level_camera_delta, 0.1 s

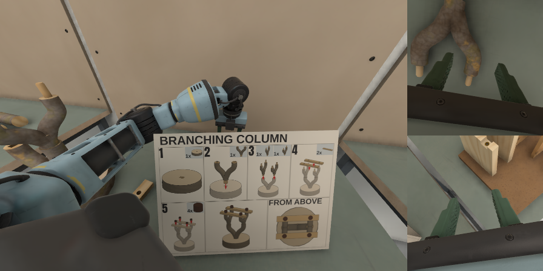R 532 188 -47, 47 72 50, 72 1 -69, 50. L 105 347 466, 3 99 13, 98 0 -21, 65. Base. Head 41 36. Camera 438, 0 59 81, 100 0 0

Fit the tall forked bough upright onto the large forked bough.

R500500500500500500501 L498528485500500500483 B500500500
